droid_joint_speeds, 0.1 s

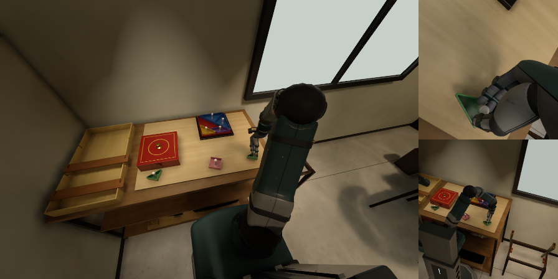R joints 30 29 109 42 -23, 428 -210 69, -60 8 -80, 79 -10 -60, 13, tips 15 32 125, 23 60 126, 7 59 125. Torso joints 581. Base. Camera 17 155 731, 64 -14 -75, -22 -98 0

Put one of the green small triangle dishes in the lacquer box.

[0.00, -0.25, -0.07, 0.32, 0.00, 0.89, 0.000, 0.000, 0.000, 0.000, 0.000, 0.000, 0.000, 0.000, 0.000, 0.000, 0.000, 0.000, 0.00]
